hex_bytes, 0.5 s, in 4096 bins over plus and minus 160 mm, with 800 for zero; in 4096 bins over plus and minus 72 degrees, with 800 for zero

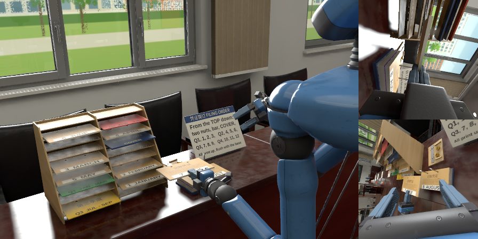R 250 478 1472, -86 51 0, 42 69 59, 94. L 29 628 1289, -50 1 87, -1 -100 1, 5. Base. Camera 1509, -1 30 95, 100 3 0

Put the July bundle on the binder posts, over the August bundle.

800800800800800800000303911A0A7ED83F80DFEB800800800
